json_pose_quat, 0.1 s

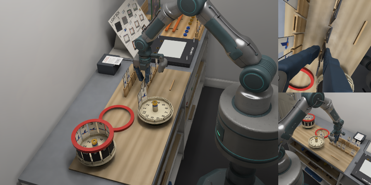R 517 -312 99, 1 -1 -100, -95 30 -2, 16. Base. Camera 455 1032 1175, 6 -75 -65, -100 -2 -7
{"arm": {"position": [0.517, -0.312, 0.099], "rotation": [0.002, -0.591, 0.807, -0.008], "gripper": 0.016}, "base": [0.000, 0.000, 0.000]}

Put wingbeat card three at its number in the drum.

{"arm": {"position": [0.517, -0.311, 0.099], "gripper": 0.000}}
